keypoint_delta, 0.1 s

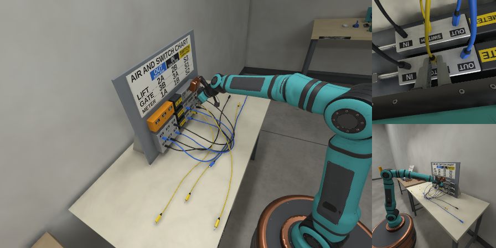R -29 605 898, -65 66 37, -49 0 -87, 12. Camera 756, -9 65 75, 99 13 0

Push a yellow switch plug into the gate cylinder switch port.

R494500503493499492504499511
